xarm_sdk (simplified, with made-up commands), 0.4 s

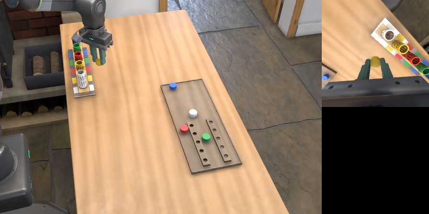R 474 276 124, 0 0 -100, -69 73 0, 25. Base. Camera 359 -895 1040, 20 68 -71, 96 -28 0
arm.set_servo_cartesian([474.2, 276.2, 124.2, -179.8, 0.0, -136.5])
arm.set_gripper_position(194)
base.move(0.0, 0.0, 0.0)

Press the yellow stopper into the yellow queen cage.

arm.set_servo_cartesian([408.8, 316.6, 128.3, -180.1, 0.0, -136.5])
arm.set_gripper_position(10)
base.move(0.0, -0.1, 0.0)
